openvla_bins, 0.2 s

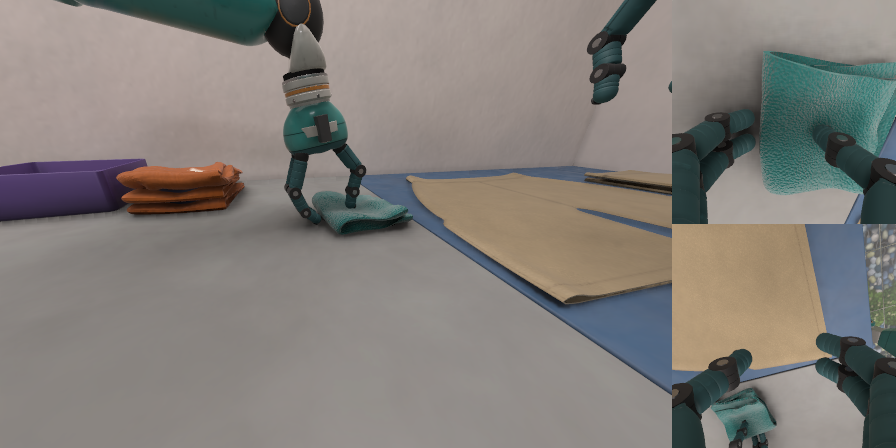R 292 -133 209, -1 92 39, -1 39 -92, 53, tips 0 -36 145, 12 34 147, -12 34 146. L -7 -29 361, 18 87 45, 91 -32 25, 48, tips 0 33 145, 12 -32 146, -12 -32 147. Base. Head 3 23. Camera 140, 0 -92 -39

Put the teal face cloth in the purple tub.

128 128 128 128 128 128 108 128 128 128 128 128 128 128 128 128 128 129 128 128 128 128 97 128 128 128 128 128 128 128 128 128 128 128 128 128 128
